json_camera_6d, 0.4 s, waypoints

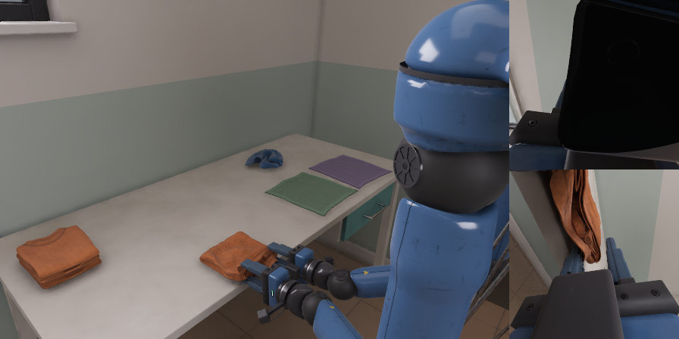R 55 242 1072, -74 -20 64, -4 -94 -34, 35. L -19 274 996, -74 -21 64, 4 94 35, 38. Base. Camera 1484, 2 -92 -40
{"right": {"position": [0.055, 0.242, 1.072], "rotation": [-0.671, 0.282, -0.685, -0.042, -0.938, -0.344], "gripper": 0.035}, "left": {"position": [-0.019, 0.274, 0.996], "rotation": [0.674, -0.282, 0.682, 0.037, 0.936, 0.351], "gripper": 0.038}, "base": [0.000, 0.000, 0.000]}

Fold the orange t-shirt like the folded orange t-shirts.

{"right": {"position": [0.055, 0.242, 1.072], "rotation": [-0.672, 0.282, -0.685, -0.040, -0.937, -0.346], "gripper": 0.029}, "left": {"position": [-0.019, 0.273, 0.996], "rotation": [0.674, -0.282, 0.682, 0.037, 0.936, 0.351], "gripper": 0.032}, "base": [0.000, 0.000, 0.000]}
